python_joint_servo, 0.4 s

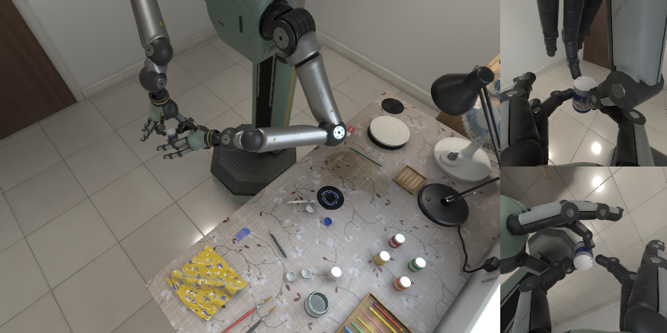R joints 123 -11 -126 86 -49 35 -139, 502 97 165, 0 0 -100, 85 -53 0, 36, tips 0 -28 145, 23 95 135, 0 26 147, -23 92 138. L joints 0 47 -13 122 -41 0 136, 499 101 139, 48 -83 -30, -87 -50 0, 27, tips 0 23 144, 23 -78 145, 0 -21 146, -23 -78 145. Torso joints 667. Camera 753 789 965, -37 -41 -83, -74 67 0
right.servo_j([2.140, -0.198, -2.199, 1.498, -0.854, 0.606, -2.417])
right.gripper.move(0.036)
right.move_thumb(0.000, -0.028, 0.145)
right.move_index(0.023, 0.095, 0.135)
right.move_middle(0.000, 0.026, 0.147)
right.move_ring(-0.023, 0.092, 0.138)
left.servo_j([0.001, 0.827, -0.229, 2.134, -0.709, -0.001, 2.368])
left.gripper.move(0.027)
left.move_thumb(0.000, 0.023, 0.144)
left.move_index(0.023, -0.078, 0.145)
left.move_middle(0.000, -0.021, 0.146)
left.move_ring(-0.023, -0.078, 0.145)
torso.move(0.667)

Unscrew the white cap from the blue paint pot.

right.servo_j([2.096, -0.174, -2.137, 1.480, -0.950, 0.574, -2.108])
right.move_thumb(0.000, -0.027, 0.145)
right.move_index(0.023, 0.100, 0.132)
right.move_middle(0.000, 0.025, 0.146)
right.move_ring(-0.023, 0.103, 0.129)
left.gripper.move(0.012)
left.move_thumb(0.000, -0.003, 0.132)
left.move_index(0.023, -0.079, 0.144)
left.move_middle(0.000, 0.018, 0.125)
